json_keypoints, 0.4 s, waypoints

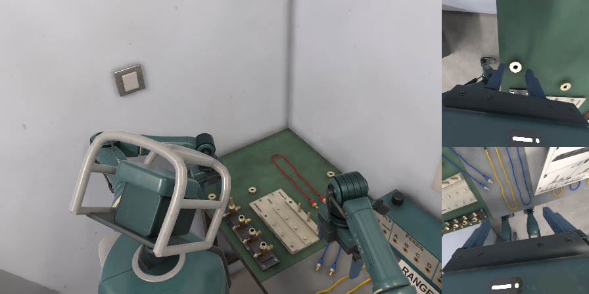R 413 -51 267, 0 0 -100, 0 -100 0, 110. L 294 480 38, 0 0 -100, 100 -7 0, 44. Base. Camera -5 -517 1096, 26 73 -64, 92 -39 -8
{"right": {"points": [413.3, -51.1, 387.2, 413.3, 14.0, 267.3, 413.2, -116.0, 267.2]}, "left": {"points": [293.8, 479.6, 158.1, 326.2, 477.5, 38.1, 262.0, 482.2, 38.0]}, "base": [0.0, 0.0, 0.000]}

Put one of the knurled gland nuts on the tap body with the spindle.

{"left": {"points": [294.5, 479.5, 135.9, 326.9, 477.3, 16.0, 262.7, 482.0, 15.8]}}
